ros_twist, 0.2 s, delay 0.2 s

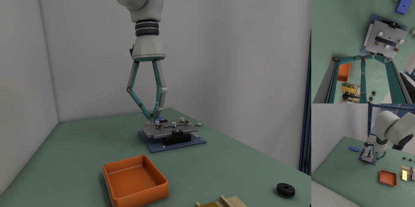R 562 -330 987, 0 0 -100, -96 27 0, 8, tips 0 -11 199, 10 6 199, -8 5 199. Base. Camera 723 140 1111, -34 -92 -19, -93 35 -6

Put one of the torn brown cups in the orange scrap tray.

twist: {linear: {x: 0.160, y: 0.160, z: -0.100}, angular: {x: 0.00, y: 0.00, z: 0.82}}
gripper: {position: 0.000}
thumb: {thumb_x: 0.000, thumb_y: 0.000, thumb_z: 0.000}
index: {index_x: 0.000, index_y: 0.000, index_z: 0.000}
middle: {middle_x: 0.000, middle_y: 0.000, middle_z: 0.000}
cmd_vel: {linear: {x: 0.000, y: 0.000}, angular: {z: 0.00}}
